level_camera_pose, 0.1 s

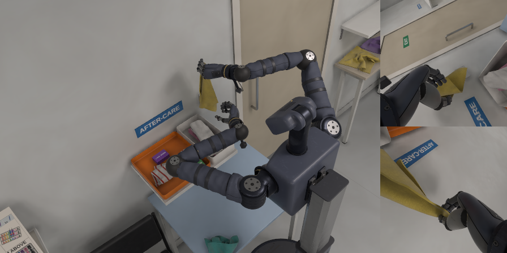R -60 992 1368, -35 9 93, -93 9 -36, 0, tips 16 42 122, 21 57 125, 4 55 125, -13 52 121, -27 54 110. L -3 1192 1238, -75 28 60, -63 0 -78, 36, tips 15 -21 125, 21 -72 125, 4 -73 125, -13 -73 122, -27 -75 109. Base. Camera 1763, -9 71 70, 99 13 0
R485748592465509593407509464000t500500500i500500500m500500500r500500500l500500500 L499798560425528560437500422036t500500500i500500500m500500500r500500500l500500500 B500500500

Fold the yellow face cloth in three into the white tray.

Rt500506498i500495498m500499499r500501500l500501500 L500798560425528560438500422036
